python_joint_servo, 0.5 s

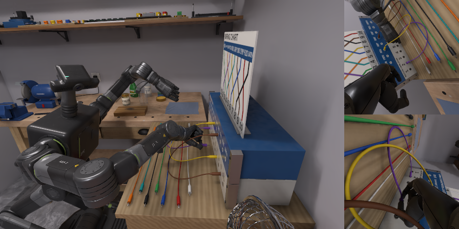R joints 114 27 -94 91 67 -36 -30, 677 6 43, 81 -2 -59, -1 100 -4, 1, tips 18 35 106, 18 57 108, 6 45 62, -10 42 56, -22 42 51. L joints 152 51 -104 113 81 -77 -18, 541 248 196, 56 61 -56, -55 78 30, 12, tips 17 -28 107, 18 -66 108, 7 -43 74, -10 -40 66, -21 -39 60. Torso joints 136. Base. Camera 612 -694 513, -9 91 -41, 100 8 -4
right.servo_j([1.991, 0.478, -1.649, 1.593, 1.162, -0.625, -0.531])
right.gripper.move(0.001)
right.move_thumb(0.018, 0.035, 0.106)
right.move_index(0.018, 0.057, 0.108)
right.move_middle(0.006, 0.045, 0.062)
right.move_ring(-0.010, 0.042, 0.056)
right.move_little(-0.022, 0.042, 0.051)
left.servo_j([2.648, 0.889, -1.807, 1.977, 1.415, -1.349, -0.320])
left.gripper.move(0.012)
left.move_thumb(0.017, -0.028, 0.107)
left.move_index(0.018, -0.066, 0.108)
left.move_middle(0.007, -0.043, 0.074)
left.move_ring(-0.010, -0.040, 0.066)
left.move_little(-0.021, -0.039, 0.060)
torso.move(0.136)
base.move(0.000, 0.000, 0.000)

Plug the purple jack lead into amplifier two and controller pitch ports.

right.servo_j([2.255, 0.418, -1.628, 1.639, 1.360, -0.938, -0.565])
right.gripper.move(0.000)
right.move_thumb(0.019, 0.045, 0.101)
right.move_index(0.020, 0.047, 0.103)
right.move_middle(0.006, 0.046, 0.062)
left.servo_j([2.651, 0.888, -1.805, 1.974, 1.418, -1.351, -0.322])
left.gripper.move(0.013)
left.move_index(0.018, -0.067, 0.108)
left.move_middle(0.007, -0.043, 0.075)
torso.move(0.135)
